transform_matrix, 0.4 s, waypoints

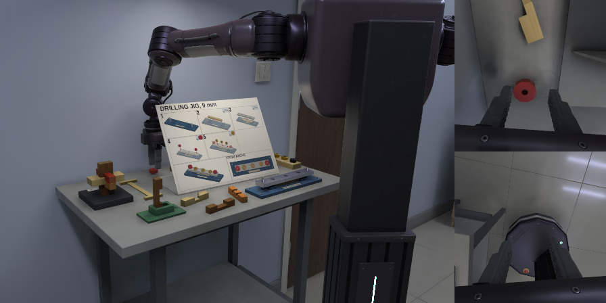R 344 -268 1002, 0 0 -100, -63 -78 0, 47. L 468 559 890, 0 0 -100, -88 -48 0, 46. Base. Camera -970 386 1322, 96 -6 -26, -5 -100 2
right matrix: 0.778 -0.628 0.004 0.344 -0.628 -0.778 0.000 -0.268 0.003 -0.002 -1.000 1.002; gripper: 0.047
left matrix: 0.481 -0.877 0.000 0.468 -0.877 -0.481 0.001 0.559 -0.001 -0.001 -1.000 0.890; gripper: 0.046
base: 0.000 0.000 0.000

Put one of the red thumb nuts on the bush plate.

right matrix: 0.778 -0.628 0.003 0.345 -0.628 -0.778 0.001 -0.268 0.002 -0.003 -1.000 1.002
left matrix: 0.473 -0.881 0.000 0.471 -0.881 -0.473 0.000 0.563 0.000 0.000 -1.000 0.868
